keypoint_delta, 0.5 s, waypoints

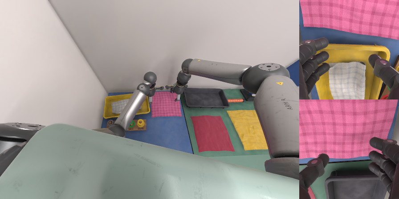R 204 668 445, -1 100 6, -8 -6 100, 64, tips 0 -42 145, 23 40 146, 0 40 147, -23 40 147. L 1 665 423, -1 100 6, 7 6 -100, 64, tips 0 41 145, 23 -40 146, 0 -40 147, -23 -40 146. Base. Camera 777, 0 85 52, 100 0 0

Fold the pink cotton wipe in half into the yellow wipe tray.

R500499499500501496500500505t500500500i500500500m500500500r500499500 L500499500499500504500500495t500500500i500500500m500500500r500500500 B510506461
